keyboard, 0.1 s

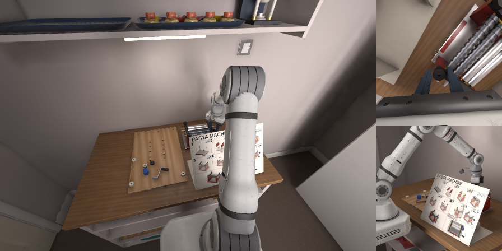R 164 608 636, 0 100 0, -81 0 59, 33. Base. Camera 1608, 0 67 74, 100 0 0

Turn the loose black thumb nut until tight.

> e7 x33
